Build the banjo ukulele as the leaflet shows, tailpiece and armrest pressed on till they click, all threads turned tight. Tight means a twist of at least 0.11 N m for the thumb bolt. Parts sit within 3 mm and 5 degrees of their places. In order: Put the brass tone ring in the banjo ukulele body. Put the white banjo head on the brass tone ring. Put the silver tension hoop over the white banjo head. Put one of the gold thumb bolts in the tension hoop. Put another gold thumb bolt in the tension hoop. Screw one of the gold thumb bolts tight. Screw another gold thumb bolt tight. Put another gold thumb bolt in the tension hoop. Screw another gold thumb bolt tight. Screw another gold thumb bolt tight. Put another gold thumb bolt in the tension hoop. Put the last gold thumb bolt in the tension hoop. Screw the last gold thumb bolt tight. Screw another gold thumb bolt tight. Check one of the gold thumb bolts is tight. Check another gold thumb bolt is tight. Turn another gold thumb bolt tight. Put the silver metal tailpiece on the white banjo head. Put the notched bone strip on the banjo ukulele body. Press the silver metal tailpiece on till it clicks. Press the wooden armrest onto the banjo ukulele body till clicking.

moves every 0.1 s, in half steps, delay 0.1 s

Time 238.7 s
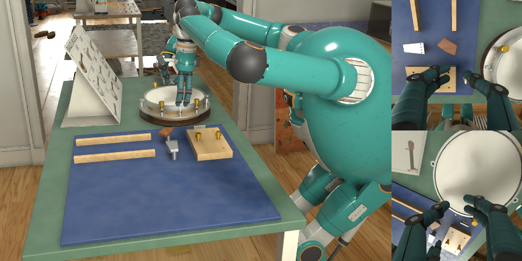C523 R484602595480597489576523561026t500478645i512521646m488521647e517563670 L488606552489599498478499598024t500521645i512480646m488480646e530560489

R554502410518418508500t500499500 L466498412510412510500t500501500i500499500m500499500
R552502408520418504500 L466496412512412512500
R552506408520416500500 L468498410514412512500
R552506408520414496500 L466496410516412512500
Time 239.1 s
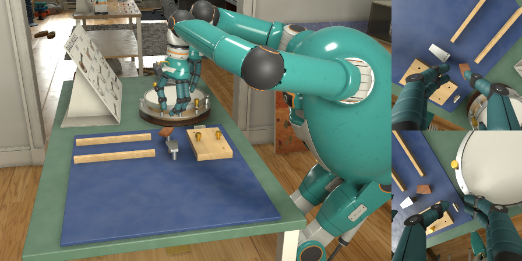C523 R495602575480597489524516596027t500477645i512521646m488521647e512562653 L481606533483599497422488562026t500522645i512479646m488479646e537560477

R552506408520412492500 L466496412516412512500i500499500
R552508408518412488500 L466496412518412512500e528498470
R550510412516416488500 L466498412518414514500e528498472
R546514422510430490500 L470496418518420512500e524502476
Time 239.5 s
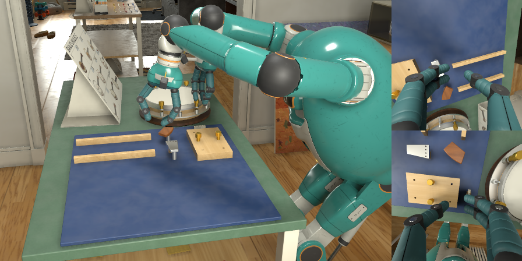C523 R508604552494600495452501588027t500477645i512521646m488521647e512562624 L472605511476597496404476490027t500522645i512478646m488479646e545560467

R538520434506448492500 L474498426518428512500e518506480
R528526452502472496500 L478498440516442510500e516504484
R520528468500490498500 L482498456512456508500e508500492
R510518486 L490498476506476504500
